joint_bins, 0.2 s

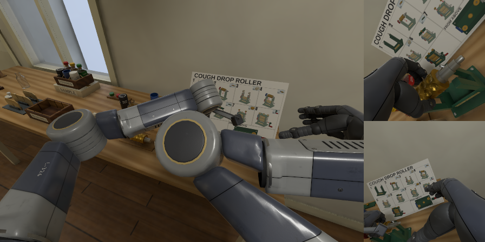R joints -40 104 55 135 -60 -109 -18, 423 -245 340, 58 58 -57, 71 -71 0, 96, tips 15 -12 123, 21 106 124, 4 106 125, -13 107 122, -28 104 102. L joints 2 90 -80 71 49 -84 41, 597 -38 171, 10 28 -96, -94 35 0, 37, tips 16 -21 124, 24 -73 125, 7 -73 125, -10 -42 56, -22 -42 51. Torso joints 549. Base. Camera 122 3 581, 78 3 -63, 4 -100 0

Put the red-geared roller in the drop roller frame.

128 128 128 128 128 128 128 255 128 128 128 128 128 128 128 128 128 128 128 128 128 128 128 128 123 125 128 124 130 129 59 128 128 128 128 128 128 128 128 128 128 128 128 128 128 128 128 128 128 128
